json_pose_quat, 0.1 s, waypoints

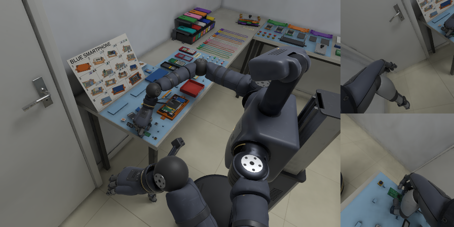R 524 38 3, 0 0 -100, 8 100 0, 16, tips 17 25 107, 17 69 108, 6 44 74, -10 40 66, -21 39 59. L 365 405 219, 0 0 -100, -100 0 0, 96, tips 15 12 123, 21 -106 124, 4 -106 125, -13 -107 122, -28 -104 102. Base. Camera 203 635 800, 23 -68 -69, -93 -37 7
{"right": {"position": [0.524, 0.038, 0.003], "rotation": [0.001, -0.042, -0.999, -0.001], "gripper": 0.016, "thumb": [0.017, 0.025, 0.107], "index": [0.017, 0.069, 0.108], "middle": [0.006, 0.044, 0.074], "ring": [-0.010, 0.040, 0.066], "little": [-0.021, 0.039, 0.059]}, "left": {"position": [0.365, 0.405, 0.219], "rotation": [0.000, 0.707, -0.707, 0.000], "gripper": 0.096, "thumb": [0.015, 0.012, 0.123], "index": [0.021, -0.106, 0.124], "middle": [0.004, -0.106, 0.125], "ring": [-0.013, -0.107, 0.122], "little": [-0.028, -0.104, 0.102]}, "base": [0.000, 0.000, 0.000]}

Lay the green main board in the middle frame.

{"right": {"position": [0.524, 0.038, -0.003], "gripper": 0.017, "little": [-0.021, 0.040, 0.059]}}
